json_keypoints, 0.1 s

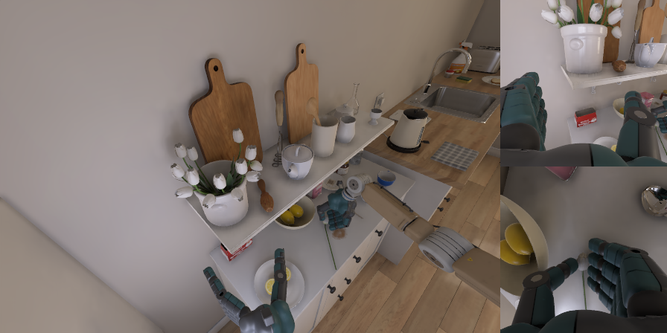R 727 -423 38, 27 21 -94, -68 -65 -34, 18, tips 0 -24 180, 43 19 183, 14 19 183, -14 19 183, -43 19 183. L 652 97 372, 94 -35 -1, -35 -94 0, 156, tips 0 97 180, 43 -93 183, 14 -93 183, -14 -93 183, -43 -93 183. Camera 402 222 957, 63 -44 -64, -64 -76 -10
{"right": {"points": [694.7, -447.6, 150.8, 740.1, -410.3, 44.5, 714.6, -434.9, 31.7], "thumb": [0.0, -24.1, 179.6], "index": [42.7, 19.4, 183.1], "middle": [14.2, 19.4, 183.2], "ring": [-14.2, 19.3, 183.1], "little": [-42.7, 19.3, 183.1]}, "left": {"points": [539.3, 138.2, 373.1, 621.3, 13.9, 372.5, 682.4, 179.4, 371.7], "thumb": [0.0, 96.6, 180.2], "index": [42.7, -93.4, 183.4], "middle": [14.2, -93.4, 183.4], "ring": [-14.2, -93.4, 183.4], "little": [-42.7, -93.4, 183.4]}}

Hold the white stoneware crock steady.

{"right": {"points": [691.4, -447.5, 171.0, 731.9, -415.2, 62.1, 716.7, -429.8, 54.5], "thumb": [0.0, -17.8, 177.6], "index": [42.7, 17.0, 182.5], "middle": [14.2, 15.9, 182.2], "ring": [-14.2, 17.0, 182.5], "little": [-42.7, 17.0, 182.5]}, "left": {"points": [539.2, 138.5, 373.1, 621.3, 14.2, 372.5, 682.3, 179.7, 371.7]}}
